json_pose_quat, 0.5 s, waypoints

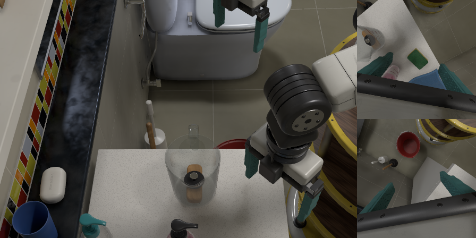R 346 -379 1108, 0 0 -100, 0 100 0, 110. L 600 -51 1110, 0 0 -100, 0 100 0, 110. Camera 976 162 1892, -37 -47 -80, -73 68 -6
{"right": {"position": [0.346, -0.379, 1.108], "rotation": [0.001, 0.000, -1.000, 0.000], "gripper": 0.110}, "left": {"position": [0.600, -0.051, 1.110], "rotation": [0.000, 0.000, -1.000, 0.000], "gripper": 0.110}}

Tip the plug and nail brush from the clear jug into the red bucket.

{"right": {"rotation": [0.006, -0.034, -0.999, -0.001], "gripper": 0.103}}
